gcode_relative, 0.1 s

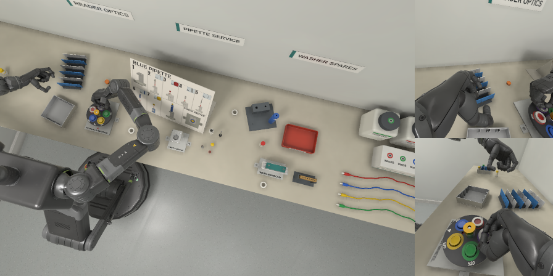R 415 -54 53, -52 12 -84, 20 98 1, 0, tips 19 39 102, 19 55 104, 6 43 74, -10 40 65, -21 39 59. L 461 172 143, 2 -67 -75, -100 -6 2, 28, tips 16 -17 107, 16 -77 108, 6 -43 74, -10 -40 66, -21 -39 60. Base. Camera 163 -692 1357, 18 4 -98, 25 -97 0

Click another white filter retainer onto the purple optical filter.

T1 G91 G1 X-0.8 Y-0.1 Z-2.8 A0.0 B0.0 C0.0 S8.4
T1 M100 (thumb) -0.3 -1.2 0.8
T1 M100 (index) -0.2 1.1 1.0
T2 G91 G1 X-1.0 Y-0.1 Z0.5 A0.0 B0.0 C0.0 S28.1
